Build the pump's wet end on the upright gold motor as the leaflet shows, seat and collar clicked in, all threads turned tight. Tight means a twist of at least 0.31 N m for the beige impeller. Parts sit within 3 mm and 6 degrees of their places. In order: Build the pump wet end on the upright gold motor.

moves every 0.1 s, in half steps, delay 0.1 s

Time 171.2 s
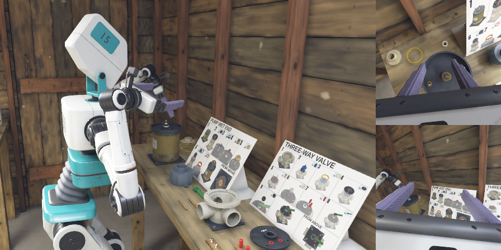C514 R483546542552507585579533449128e459615477 L487598699547588505511499401068e398576725

L566502587501482496500
L561512592504482496500
L554518597504482496500
L545524600501482496500
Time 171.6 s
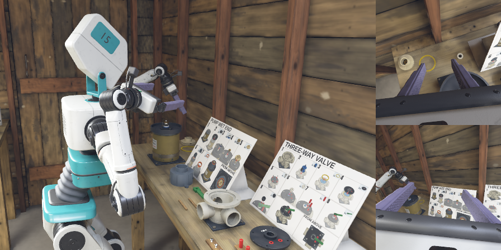C514 R483546542552507585579533449128e459615477 L501599718547587511523500403068e405576723

L533534601501482496500
L524542601503482494500
L516550599504482496500
L509558595504482496500
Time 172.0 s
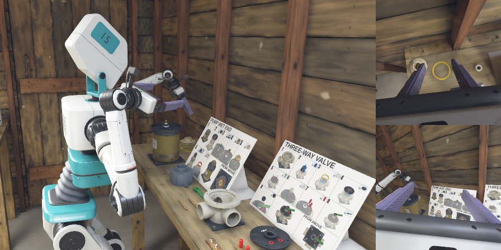C514 R483546542552507585579533449128e459615477 L507606739548586518536499407068e407579722

L501568588504482496500
L496576582503482497500
L494584572503482497500
L494588558503484497500
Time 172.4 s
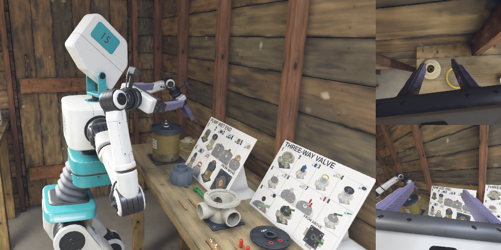C514 R483546542552507585579533449128e459615477 L508622758546585525548500412068e406586723

L494586541503486497500
L495578526503486497500e487526502
L495564514503488497500e489516503
L497546506501492499500e494514500
